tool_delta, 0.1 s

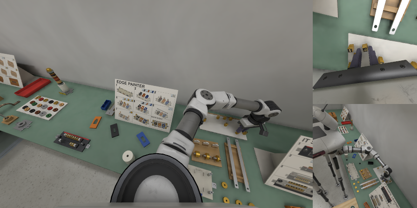R 545 620 314, 0 100 0, -99 0 -12, 21. Base. Head 0 49. Camera 675, 0 75 66, 100 0 0

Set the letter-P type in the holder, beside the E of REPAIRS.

R501500511500500500500 B500500500 E500500
